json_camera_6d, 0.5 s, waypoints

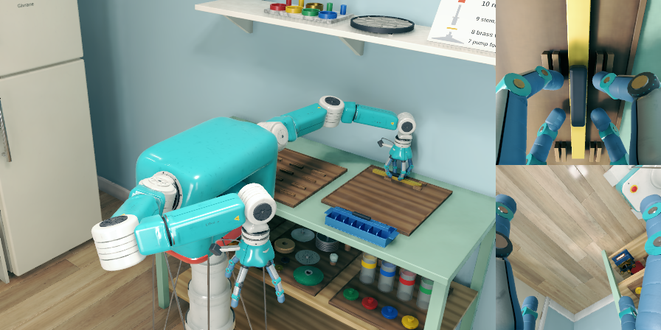R 14 273 1257, -2 90 44, 58 -35 73, 126, tips 0 -73 123, 72 0 123, 0 72 123, -72 0 123. L 581 37 2153, -2 90 44, -10 -44 89, 40, tips 0 26 123, 27 0 123, 0 -27 123, -27 0 123. Base. Camera 1006, 2 -90 -44
{"right": {"position": [0.014, 0.273, 1.257], "rotation": [-0.814, -0.272, 0.513, 0.580, -0.351, 0.735], "gripper": 0.126, "thumb": [0.000, -0.073, 0.123], "index": [0.072, 0.000, 0.123], "middle": [0.000, 0.072, 0.123], "ring": [-0.072, 0.000, 0.123]}, "left": {"position": [0.581, 0.037, 2.153], "rotation": [-0.995, 0.023, -0.101, -0.101, -0.443, 0.891], "gripper": 0.040, "thumb": [0.000, 0.026, 0.123], "index": [0.027, 0.000, 0.123], "middle": [0.000, -0.027, 0.123], "ring": [-0.027, 0.000, 0.123]}, "base": [0.000, 0.000, 0.000]}

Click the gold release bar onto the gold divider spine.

{"right": {"position": [0.014, 0.273, 1.257], "rotation": [-0.814, -0.271, 0.513, 0.580, -0.351, 0.735], "gripper": 0.126, "thumb": [0.000, -0.073, 0.123], "index": [0.072, 0.000, 0.123], "middle": [0.000, 0.072, 0.123], "ring": [-0.072, 0.000, 0.123]}, "left": {"position": [0.580, 0.038, 2.154], "rotation": [-0.995, 0.022, -0.102, -0.101, -0.442, 0.891], "gripper": 0.023, "thumb": [0.000, 0.018, 0.123], "index": [0.019, 0.000, 0.123], "middle": [0.000, -0.018, 0.123], "ring": [-0.018, 0.000, 0.123]}, "base": [0.000, 0.000, 0.000]}
